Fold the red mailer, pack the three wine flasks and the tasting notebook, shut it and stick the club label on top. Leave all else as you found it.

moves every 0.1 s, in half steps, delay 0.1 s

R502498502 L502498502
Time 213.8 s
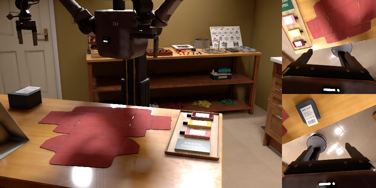C518 R344562663500600500415500553110e369486735 L504564583500600500415500552110e557485637

R502494502 L502494502
R502484502e498484496 L502484502e496484496
R502468502e498468496 L500468502e498468496
R502456502e500458496 L502456502e496458498
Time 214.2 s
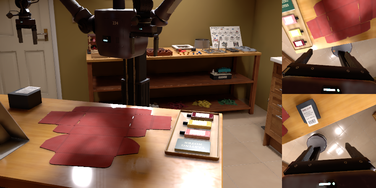C518 R344558663500600500415500553110e369482735 L503560583500600500415500552110e557481638

R500448504e504456494 L502448504e494454502
R500452502e502456494 L502452502e494456500
R502460502e498460494 L502460502e496460496
R502460502e498460496 L502460502e496460496
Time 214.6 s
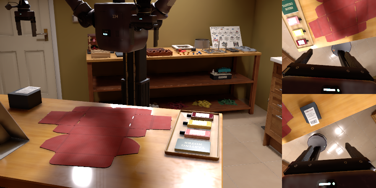C518 R344547663500600500415500553110e369473735 L504549583500600500415500552110e557472638

R502460502e498460496 L502460502e496458496
R502460502e498458496 L502460502e496458496
R502458502e500458496 L502460502e496458496
R502458502e500458496 L502458502e496458496
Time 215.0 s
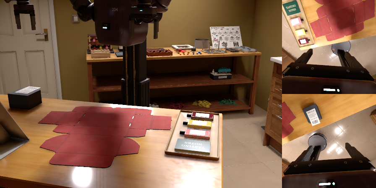C518 R344538663500600500415500553110e369464735 L504540583500600500415500552110e557462638

R502462502e496460496 L502462502e498460496
R502474502e492466495 L500474502e501466492
R500488502 L500488502
hold
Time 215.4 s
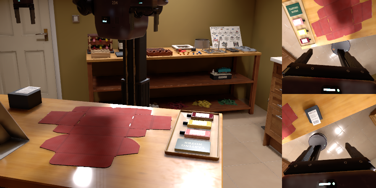C518 R344533663500600500415500552110e369457735 L504535583500600500415500552110e557456637

L502498502
hold
hold
R504498504 L502498504
B505503508
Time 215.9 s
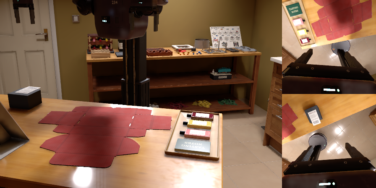C518 R344533663500600500415500553110e369457735 L504535583500600500415500552110e557456637

B514509524
B524515540
B532520553
B537524561
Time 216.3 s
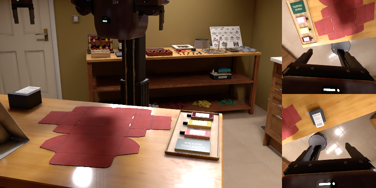C518 R348533645500600499411501545110e367457711 L514534579501600499411501545110e565456635

B538526564
B536524561
B531520553
B523515539
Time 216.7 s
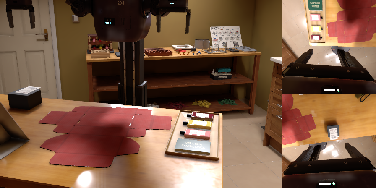C518 R365534598500600501404500527110e369457673 L540536566500600501404500527110e578456635

B513509523
hold
hold
hold
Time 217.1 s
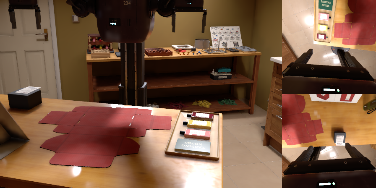C518 R372533588500600500402500521110e371457665 L549535566500600500402500521110e582456635

hold
hold
hold
hold
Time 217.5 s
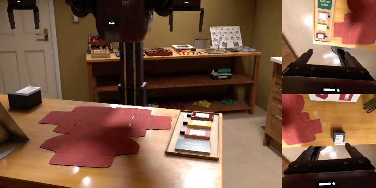C518 R371534588500600500402500521110e371457664 L548535566500600500402500521110e581456634

hold
hold
hold
hold
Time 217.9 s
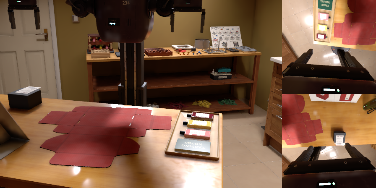C518 R372533588500600500402500521110e371457664 L549535566500600500402500521110e581456635

L500500500
R498496500498498498500
R494492502494496496500
R489490507490496495500
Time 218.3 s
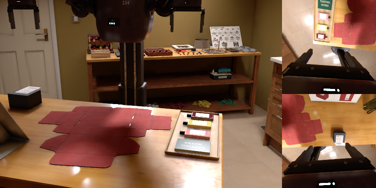C518 R371533588502600498402502520110e370458665 L548535565500600500402500521110e581456635

R485490509488496495500
R485488509488494493500
R483488507487492491500
R484488503483490489500
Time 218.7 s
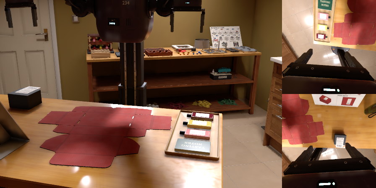C518 R367530589508599489402509515110e366462673 L548535566500600500402500521110e581456635

R486486501479486489500
R488488501477484488500
R490488501475482488500
R494488498473480488500
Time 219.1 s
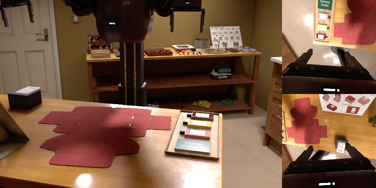C518 R364528589519595474402520500110e360472682 L548535566500600500402500521110e581456635

R501490492469478488500
R507490486467474488500
R515490479465470490500
R526486472463468491500
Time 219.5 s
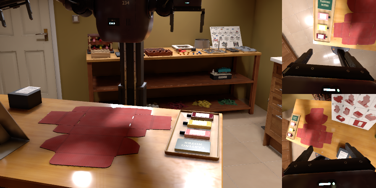C518 R365526585535583456407526475110e354487688 L548535566500600500402500521110e581456634

R536482466461466491500
R547478463456464493500
R557476458454462495500e482580471
R570484451460464493500e483574453
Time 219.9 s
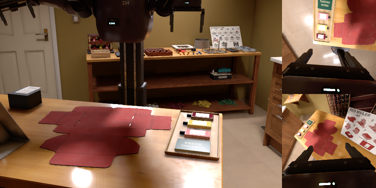C518 R375521576553564445420517443110e349505685 L548535566500600500402500521110e581456634

R576512445475470488500e484574435
R576550441493480483500e493572423
R578574443507486486500e499556422
R580590451513488493500e503544422
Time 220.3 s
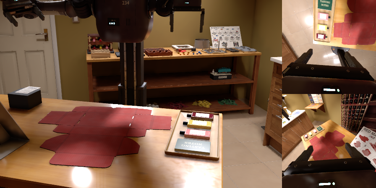C518 R389528565568553449432518429110e347519669 L548535566500600500402500521110e581456634

R583586460512486499500e509534424
R586586468510482505500e512524419
R588582474507478511500e518518419
R590580480507478517500e522510419
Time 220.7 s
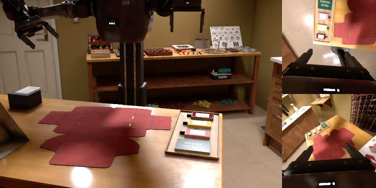C518 R408548555573557463442524422110e350525652 L548535566500600500402500521110e581456635

R585580486507478519500e524500419
R577576491506476522500e527490422
R568574497504476524500e531490424
R558570502504478526500e533484430
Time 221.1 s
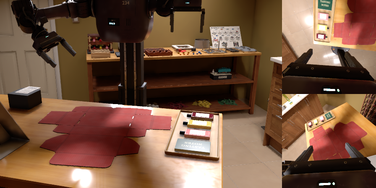C518 R426566552569570480454520414110e356524636 L548535566500600500402500521110e581456635

R546566507502478528500e532476438
R534562508500478530500e534476442
R522556507500480530500e536476444
R512550505498482530500e533470452
